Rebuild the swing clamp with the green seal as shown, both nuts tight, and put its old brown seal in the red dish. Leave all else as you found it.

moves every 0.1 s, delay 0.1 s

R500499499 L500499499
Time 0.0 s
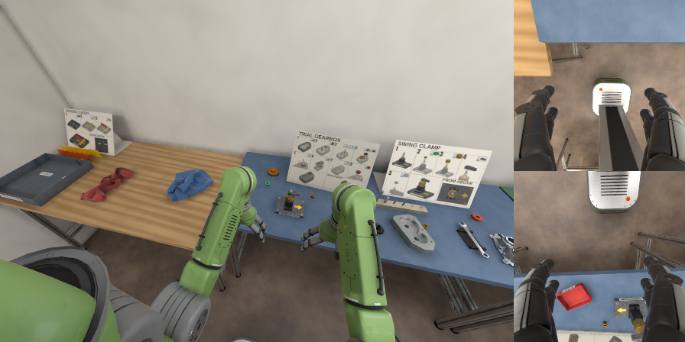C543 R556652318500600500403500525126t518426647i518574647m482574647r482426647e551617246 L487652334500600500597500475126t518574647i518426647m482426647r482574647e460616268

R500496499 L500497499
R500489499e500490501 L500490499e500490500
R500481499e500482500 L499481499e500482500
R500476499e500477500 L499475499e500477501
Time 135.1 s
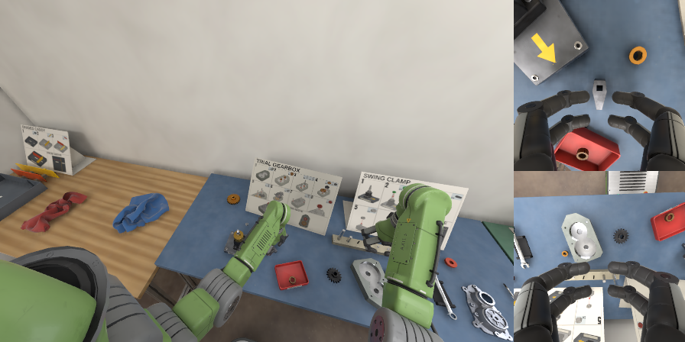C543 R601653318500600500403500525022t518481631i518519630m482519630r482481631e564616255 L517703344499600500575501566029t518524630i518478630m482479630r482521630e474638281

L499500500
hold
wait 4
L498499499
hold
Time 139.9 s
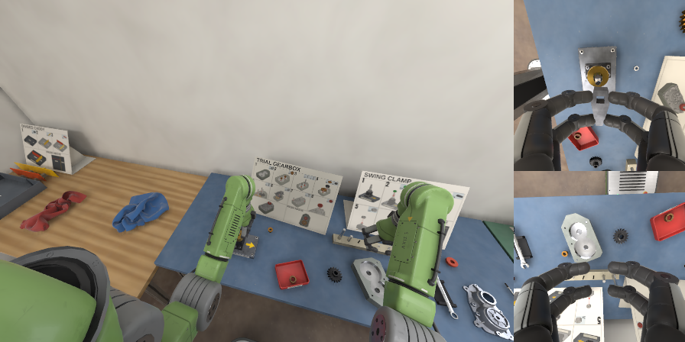C543 R601652318500600500403500525022t518481631i518519630m482519630r482481631e565614255 L485672348501600501529499596018t518518630i518484630m482488630r482513631e462633278

L495504500
L498502499
hold
hold
hold
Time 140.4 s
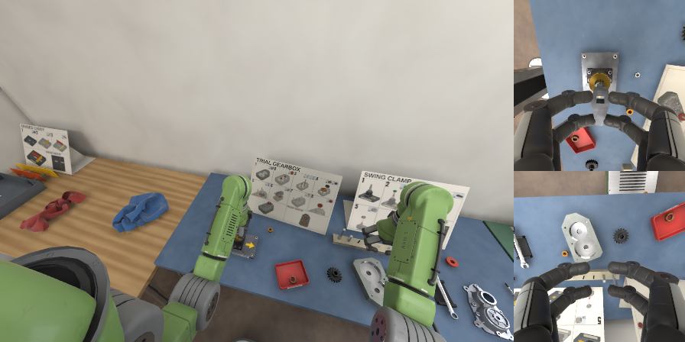C543 R601652318500600500403500525022t518481631i518519630m482519630r482481631e565614255 L483673348500600500526500596018t518518630i518484630m482488630r482513631e461633278

hold
L500502499500498500500
L500505499500497500500
L500507499
L499507498
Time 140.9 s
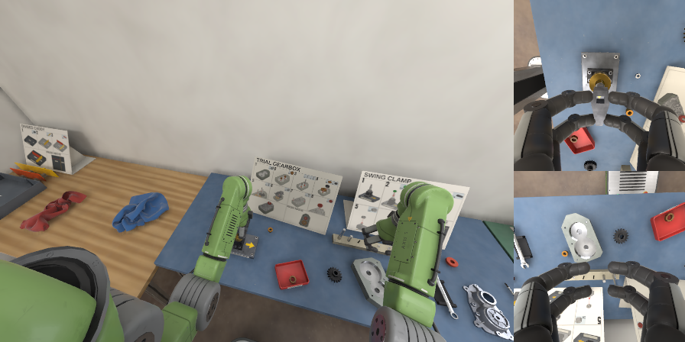C543 R601652318500600500403500525022t518481631i518519630m482519630r482481631e565615255 L483674348500600500524500597018t518518630i518484630m482488630r482513631e461634278

Re500501501 L499508498e499499497
L499509499e499500498
L500509499e499503499
L500510499e499505498
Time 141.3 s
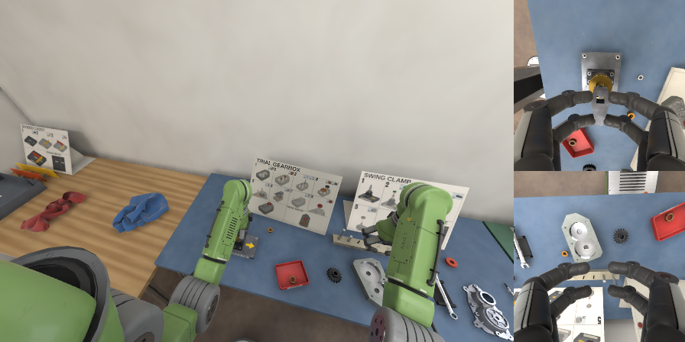C543 R601653318500600500403500525022t518481631i518519630m482519630r482481631e565615255 L483678348500600500524501597018t518518630i518484630m482488630r482513631e461635277

L500508499
L500508499t500497499i500505498m500505498r500494497
L500504499t500499499i500502499m500502499r500498499
Lt500501500i500499500m500499500r500501500
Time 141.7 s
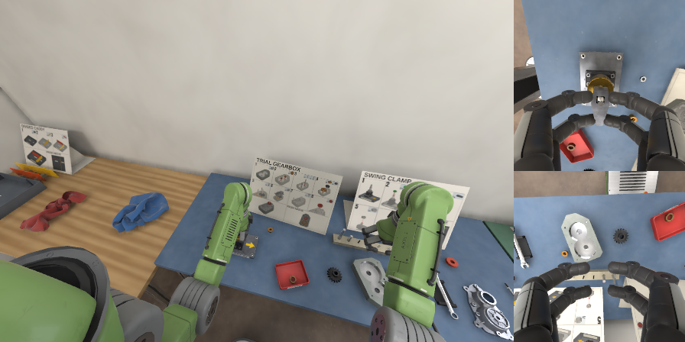C543 R601652318500600500403500525022t518481631i518519630m482519630r482481631e565615255 L483682348500600499524501597018t518518630i518484630m482488631r482513631e461636276

Lt500502500i500499500
Lt500502500i500498500m500498500r500502500
Lt500502500i500497500m500497500r500503500
Lt500505500i500494500m500493500r500508500
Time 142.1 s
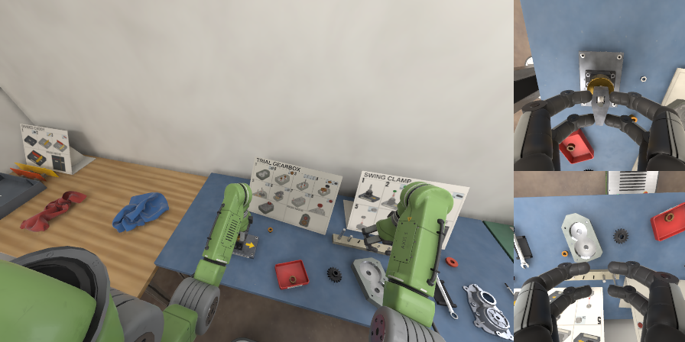C543 R601652318500600500403500525022t518481631i518519630m482519630r482481631e565615255 L483682348500600500524500597021t518520630i518483630m482487631r482515631e461636276

Li500494500m500490500r500508500
Lt500503501
Lt500500501
hold
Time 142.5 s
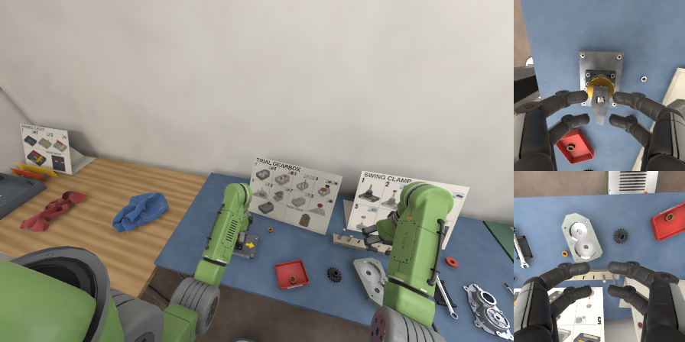C543 R601652318500600500403500525022t518481631i518519630m482519630r482481631e565615255 L483682348500600500524500597032t518524630i518477630m482478631r482523631e461636276

hold
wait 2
L499493499
L499485499t500496500i500503500m500503500r500497500
L500476500501498499500t500494500i500505500m500505500r500495500
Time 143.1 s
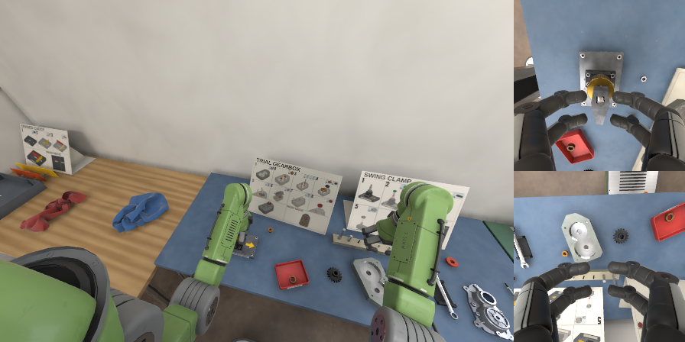C543 R601652318500600500403500525022t518481631i518519630m482519630r482481631e565615255 L483681348500600500524500597032t518524631i518476630m482476631r482524631e461636276

L500472501500495500500m500505500r500495500
L500478507500483500500t500500499i500501499m500502499r500498499
L501489514500470500500t500499499i500504499m500504498r500496498
L501498524500456500500t500502500i500500501m500501500r500499500
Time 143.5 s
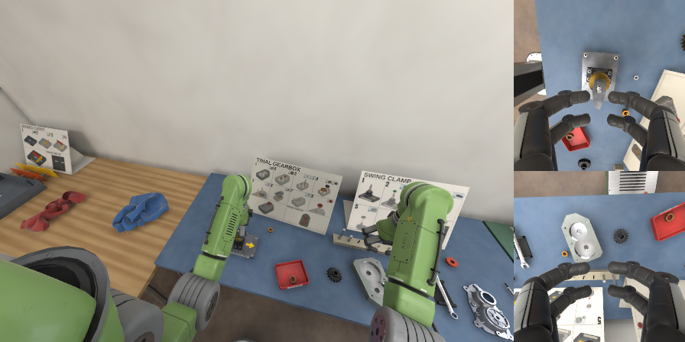C543 R601652319500600500403500525022t518481631i518519630m482519630r482481631e565615255 L483672349500600500514500599022t518519630i518480630m482480631r482519631e462631279

L502503532500446500500t500500499i500503499m500503499r500497499
L503512540500442500500t500499501i500500501m500500501r500501501
L504524544500441500500t500498500i500503499m500502500r500498500
L503538542501442500500t500499501i500500501m500499501r500501501
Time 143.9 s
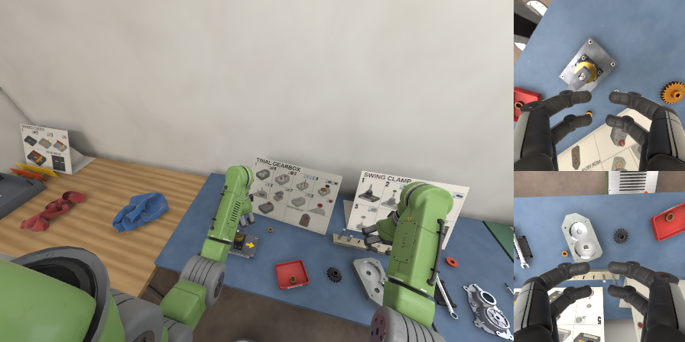C543 R601652319500600500403500525022t518481631i518519630m482519630r482481631e565615255 L484673362500600499446500584021t518519630i518482630m482483630r482517630e464632291

L502548536502444500500
L502552527502450499500
L502549519502458499500
L501538511502473499500
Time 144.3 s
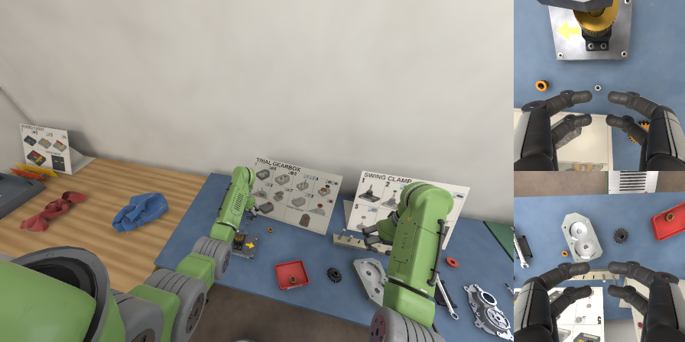C543 R601652318500600500403500525022t518481631i518519630m482519630r482481631e565615254 L486692377499600498402500521020t518518631i518483631m482482631r482517631e467632303

L501525504502486500500
L500512500
L500505499
hold
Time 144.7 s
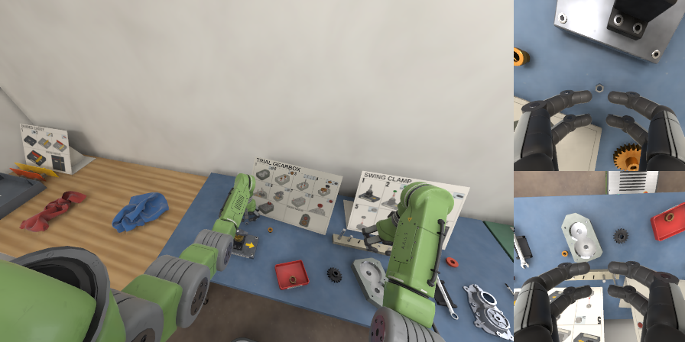C543 R601652318500600500403500525022t518481631i518519630m482519630r482481631e565615254 L486703380499600499400499495020t518518631i518483631m482482631r482518631e467630307

hold
hold
L499505499501500499500
L499511499
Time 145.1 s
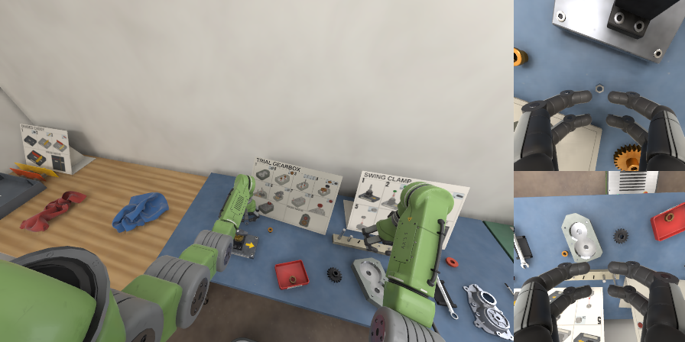C543 R601652318500600500403500525022t518481631i518519630m482519630r482481631e565615255 L486704381500600500400500495020t518518631i518483631m482482631r482518631e467630307

L500514498
L500512498
L500508498
L499504499
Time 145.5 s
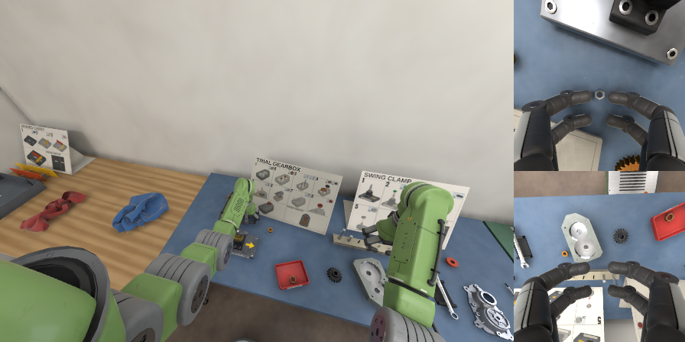C543 R601652318500600500403500525022t518481631i518519630m482519630r482481631e565615255 L486709381500600500400500495020t518518631i518483631m482482631r482518631e467630307

hold
hold
hold
L500499499t500495500i500505500m500505500r500495500
hold
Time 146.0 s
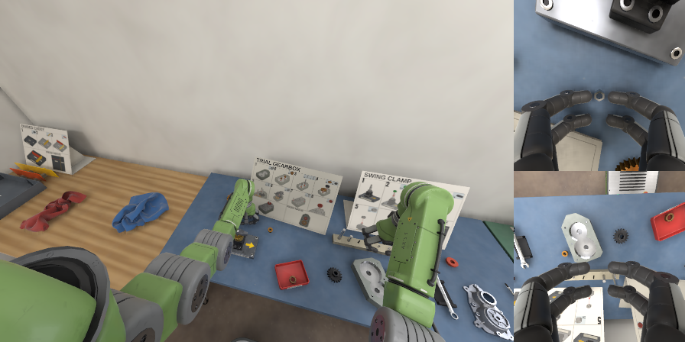C543 R601652318500600500403500525022t518481631i518519630m482519630r482481631e565615255 L486710381500600500400501495019t518518631i518483631m482482631r482517631e467630307

Lt500495500i500505500m500505500r500495500
Lt500497500i500505500m500505500r500495500
Lt500502500i500501500m500505500r500495500
Lm500505500r500495500
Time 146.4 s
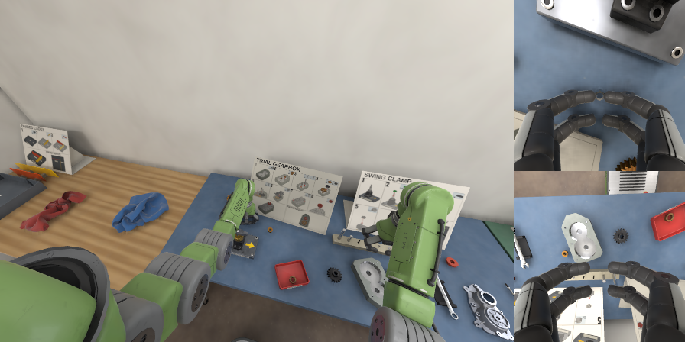C543 R601652318500600500403500525022t518481631i518519630m482519630r482481631e565615255 L486710381501600500400501495010t518513631i518487631m482488631r482511631e467630307

Li500500499m500505500r500495500
Lm500505500r500495500
Lt500497499i500504498m500502498r500498498
Lt500494498i500508497m500505496r500495496
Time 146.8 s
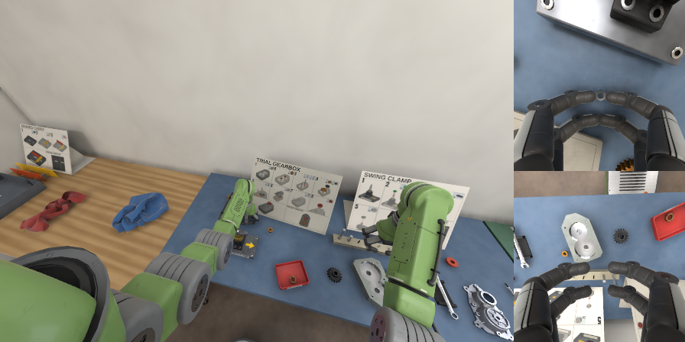C543 R601652318500600500403500525022t518481631i518519630m482519630r482481631e565615255 L486710381500600500400500495012t518515631i518487631m482493631r482506631e467630307

Lt500492496i500511495m500508494r500492494
Lt500493497
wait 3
L499498499
L499497499
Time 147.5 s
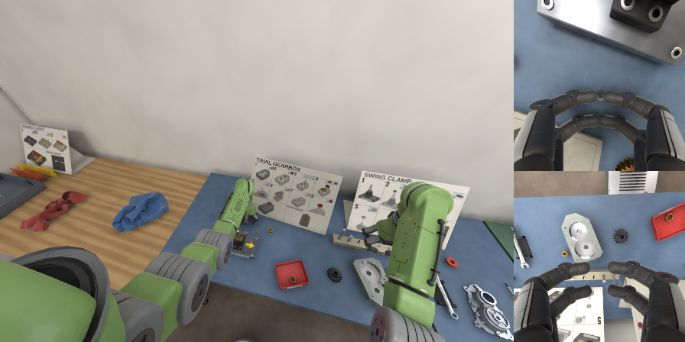C543 R601652318500600500403500525022t518481631i518519630m482519630r482481631e565615255 L486710381500600500400500495008t518513631i518489630m482494629r482506629e467630307

L499495499
L500493498
L500489498500499500500
L499477497500496500500
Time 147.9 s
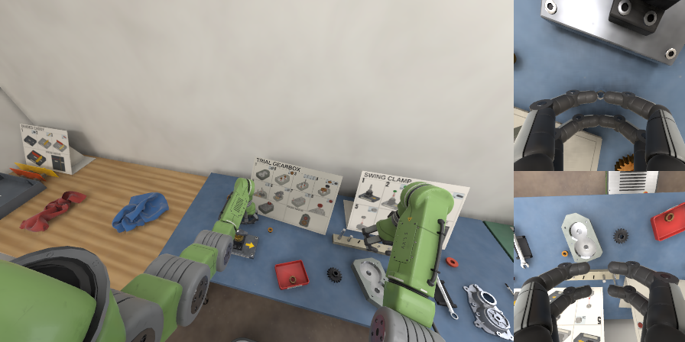C543 R601652318500600500403500525022t518481631i518519630m482519630r482481631e565615254 L486708380500600500400500495007t518513631i518489631m482494629r482506629e467630307

L498463495500490500500
L496452489500477500500
L494446483500464500500
L491446475499454500500
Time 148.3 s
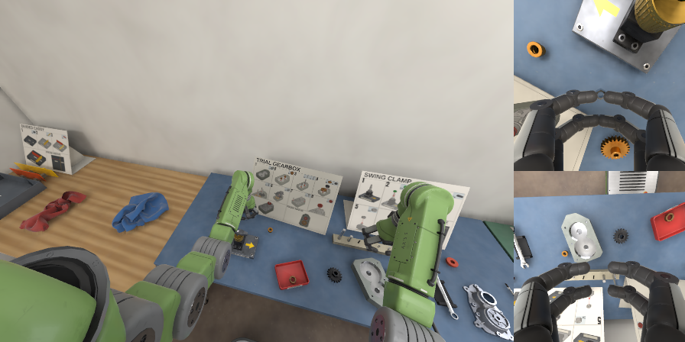C543 R601652318500600500403500525022t518481631i518519630m482519630r482481631e565615254 L485693378501600501404501473007t518513631i518489631m482494629r482506629e466633303

L489449468499448500500
L488460462499446500500
L487472459498445500500
L487485460498445500500
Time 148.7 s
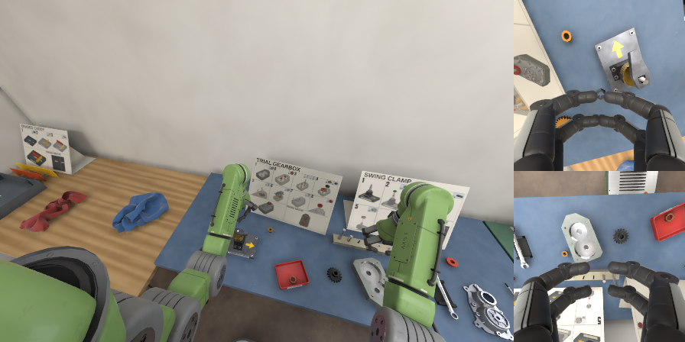C543 R601652318500600500403500525022t518481631i518519630m482519630r482481631e565615255 L481674365500600502445502416007t518513631i518490631m482494629r482506629e464637294

L488494463498445500500
L489499468498447500500
L491501475499452500500
L494504483499464500500
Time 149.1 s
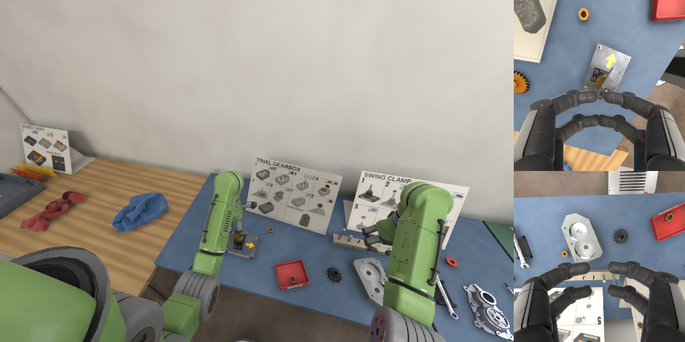C543 R601652318500600500403500525022t518481631i518519630m482519630r482481631e565615255 L476671351500600501518501402007t518513631i518490631m482494629r482506629e460637282

L496506490499477500500
L498505495499489500500
L499502498
hold
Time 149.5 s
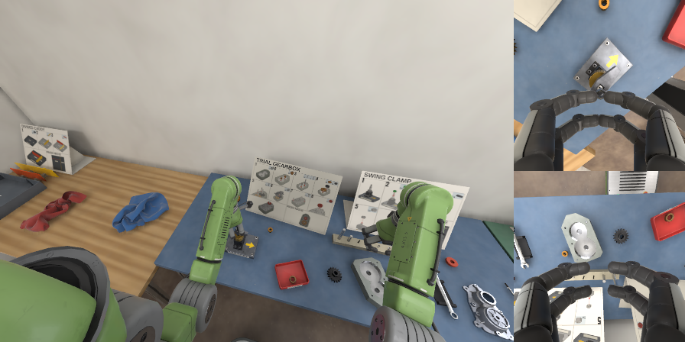C543 R601652318500600500403500525022t518481631i518519630m482519630r482481631e565615255 L475673347500600500545500411007t518513631i518490631m482494629r482506629e459639277

hold
hold
L499500499
L499501499
L500503500
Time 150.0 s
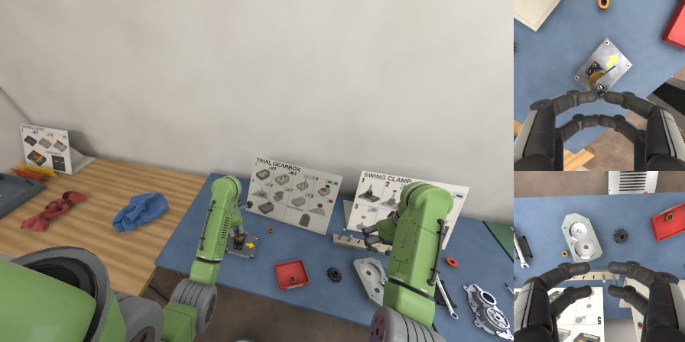C543 R601652318500600500403500525022t518481631i518519630m482519630r482481631e565615255 L475673347500600500545500411007t518513631i518490631m482494629r482506629e459639277

L500504500
L499505499
L499505498
L500505499
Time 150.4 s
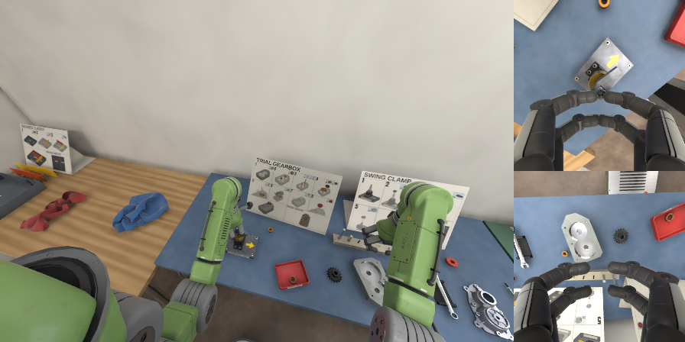C543 R601652318500600500403500525022t518481631i518519630m482519630r482481631e565615255 L475675347500600500545500411007t518513631i518490631m482494629r482506629e459640277

L500504499
hold
hold
L499500501500514500500
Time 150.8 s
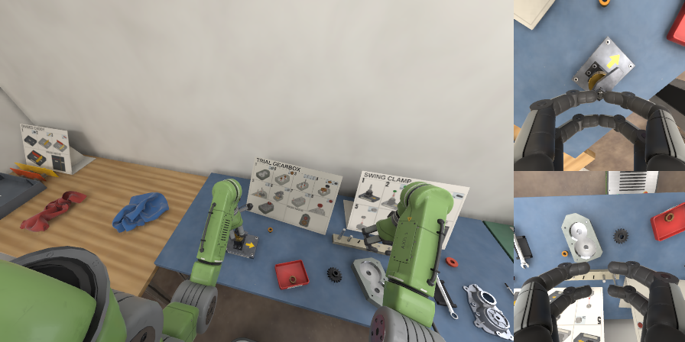C543 R601652318500600500403500525022t518481631i518519630m482519630r482481631e565615255 L475677347500600500545500411007t518512631i518489631m482494629r482506629e459641277

L498501503500529500500
L498500505500544500500
L499500507500554500500
L501501508501559500500
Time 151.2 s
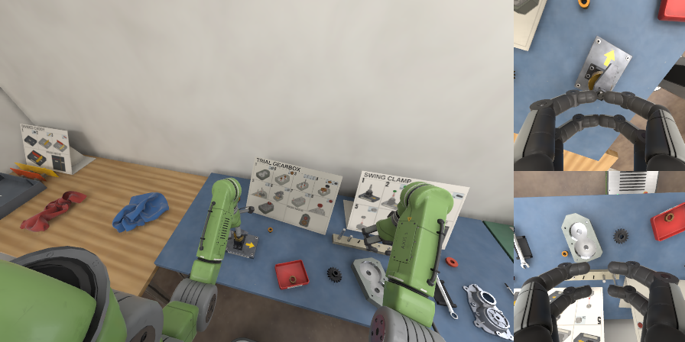C543 R601652318500600500403500525022t518481631i518519630m482519630r482481631e565615255 L474677349500600500511500401007t518512631i518489631m482494629r482506629e459640278

L503500507501559500500
L504500506501560500500
L505500505500560501500
L507500503500560501500
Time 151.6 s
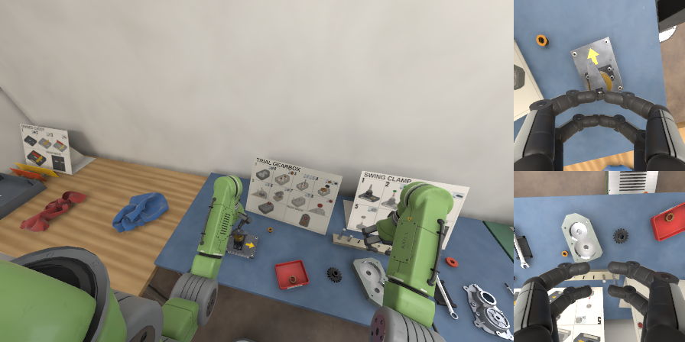C543 R601652318500600500403500525022t518481631i518519630m482519630r482481631e565615255 L476677352501600500434501425007t518512631i518489631m482494629r482506629e459637280

L507500502500559500500
L507500500500560500500
L507500498501560500500
L507501496501559500500
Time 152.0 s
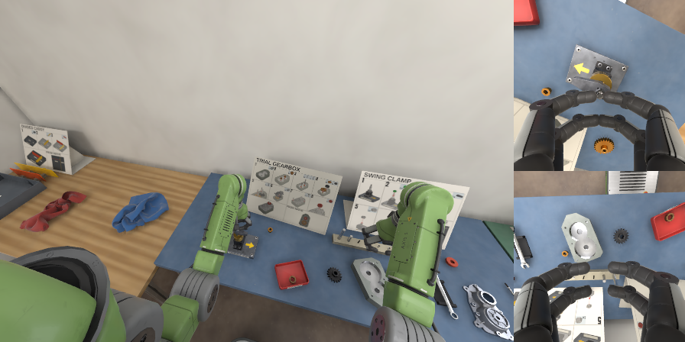C543 R601652318500600500403500525022t518481631i518519630m482519630r482481631e565615255 L479677354500600500400500500007t518512631i518489631m482494629r482506629e460633281

L506501495500559500500
L505501493500560500500
L504501492500560500500
L502501491500559500500
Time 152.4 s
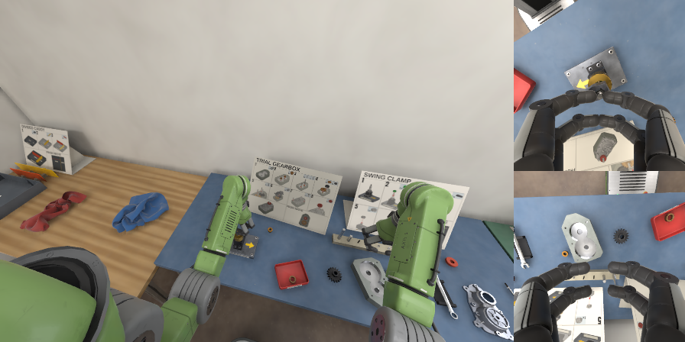C543 R601652318500600500403500525022t518481631i518519630m482519630r482481631e564615255 L482677352500600500434500575007t518512631i518489631m482494629r482506629e461630280

L500501491500560500500
L498501491500560500500
L496500491500560500500
L494501491500559500500
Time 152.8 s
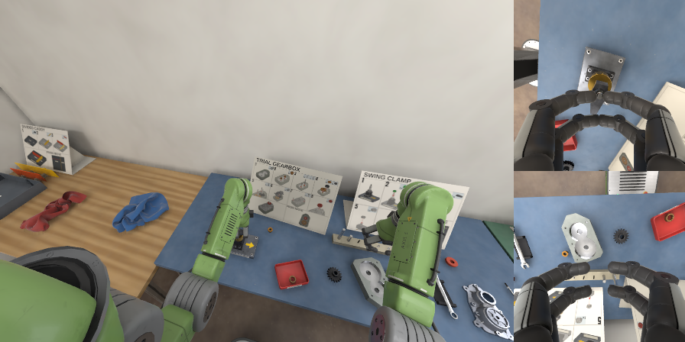C543 R601652319500600500403500525022t518481631i518519630m482519630r482481631e565615255 L483677349500600500512500599007t518512631i518489631m482494629r482506629e461628277

L493501492500559500500
L492501494500559500500
L491501495500559500500
L490500497500560500500
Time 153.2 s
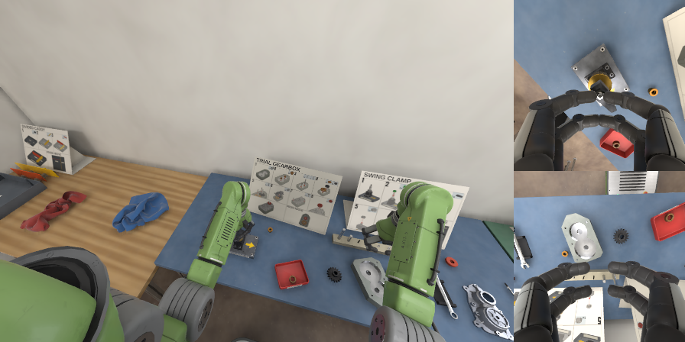C543 R601652319500600500403500525022t518481631i518519630m482519630r482481631e565615255 L482677346500600500582500558007t518512631i518489631m482494629r482506629e459625273

L489501499500560500500
L490501501500560500500
L491501502500557500500t500496498i500508496m500506497r500494497
L493500502500543500500t500499499i500503499m500502499r500498499e499497503
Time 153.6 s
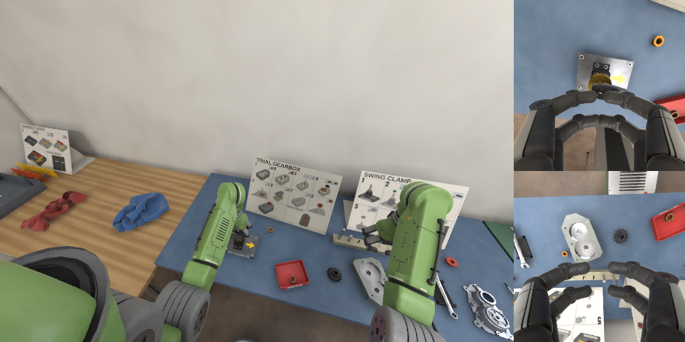C543 R601652319500600500403500525022t518481631i518519630m482519630r482481631e565615256 L478677345500600501597500477007t518512631i518489631m482494629r482506629e458621271

L496500502500527500500t500501500i500499500m500499500r500501500e500502503
Re500499500 L498500501500512501500t500502500e500505503
L499500499500504501500t500502500i500497500m500498500r500502500
Lt500503500i500497500m500498500r500502500
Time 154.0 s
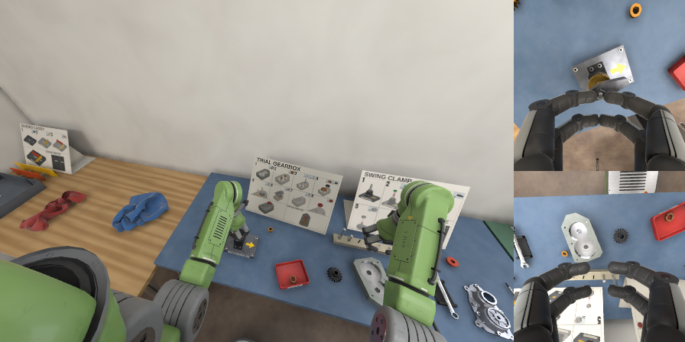C543 R601651319500600500403500525022t518481631i518519630m482519630r482481631e565614255 L476677346500600501578500437009t518513630i518488631m482493630r482507630e458620271

Lt500505500i500494500m500493500r500507500
Lt500504500m500491500r500509500
Lt500502500m500492501r500508501
hold
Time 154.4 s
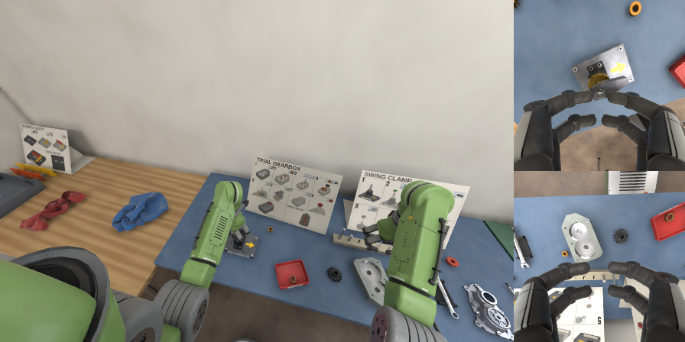C543 R601651319500600500403500525022t518481631i518519630m482519630r482481631e565614255 L476677346500600501578500437019t518518631i518483631m482487630r482513630e458621271

L500500499500498500500
L501500498500486500500
L503499497500472500500r500501500
L506500496500457499500
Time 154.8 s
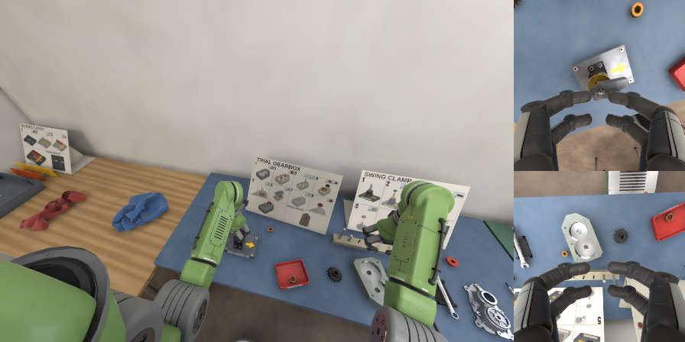C543 R601651318500600500403500525022t518481631i518519630m482519630r482481631e565614255 L476677346500600500582500443021t518518631i518482631m482482631r482517631e458621271

L508500497500448499500
L508500498500443500500
L508499501500442500500
L508500502500442500500
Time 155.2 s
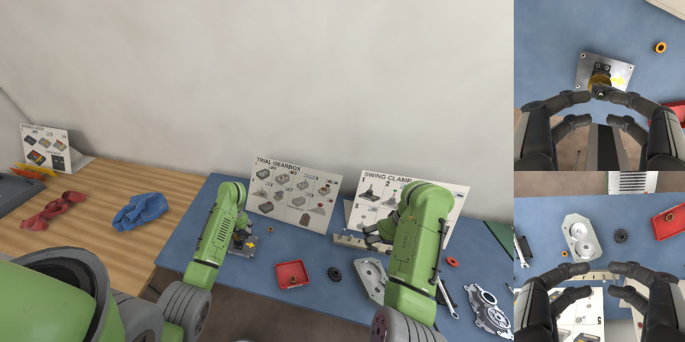C543 R601651319500600500403500525022t518481631i518519630m482519630r482481631e565614255 L479677345500600500600500507021t518518631i518482631m482482631r482518631e459625271

L507500503500442500500
L506500505500442500500
L504499506500442499500
L503499507500442499500
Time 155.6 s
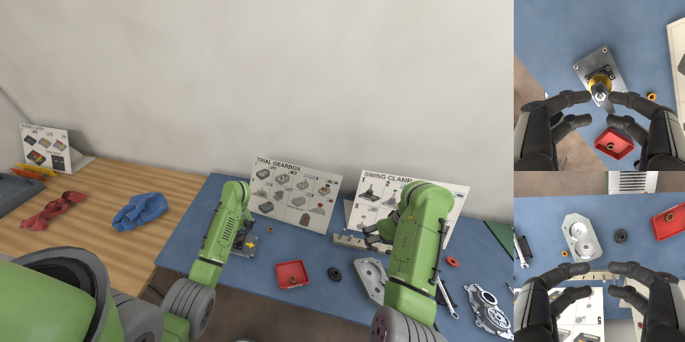C543 R601651318500600500403500525022t518481631i518519630m482519630r482481631e565614255 L482677347500600500562500578021t518518631i518482631m482482631r482518631e460628274

L501499508500442500500
L499500508500442500500
L498500507500442500500
L496500507500442500500
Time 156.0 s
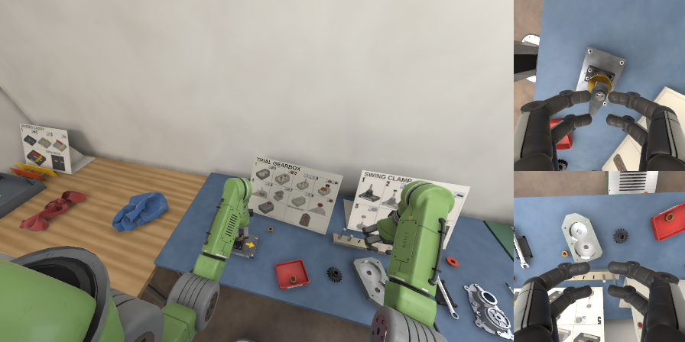C543 R601651318500600500403500525022t518481631i518519630m482519630r482481631e565614255 L483677350500600500484500599021t518518631i518482631m482482631r482518631e461632278

L495499506500442500500
L493499505500442500500e499502505
L492499503500442500500
L491500501500442500500
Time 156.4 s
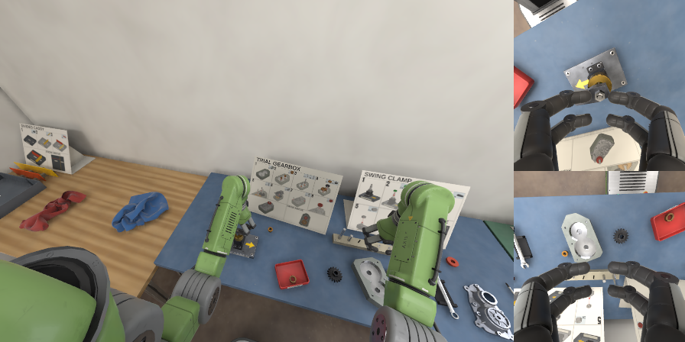C543 R601651318500600500403500525022t518481631i518519630m482519630r482481631e565614255 L481677353500600500417500556021t518518631i518482631m482482631r482518631e461634281

L491500500500442500500
L491500499500442500500
L491500497500442500500
L492500495500442500500
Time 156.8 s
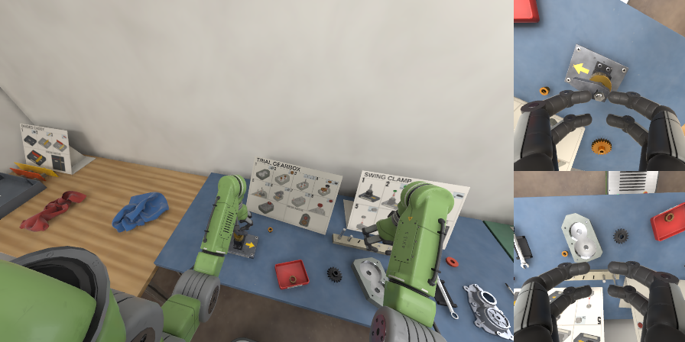C543 R601652318500600500403500525022t518481631i518519630m482519630r482481631e565614255 L478678353500600500403500476021t518518631i518482631m482482631r482518631e460637281

L493499493500442500500
L494499491500442500500e498503494
L495500491500445500500t500497500i500503500m500503500r500497500e498500494
L497500493500459500500t500495500i500505500m500505500r500495500e499499495
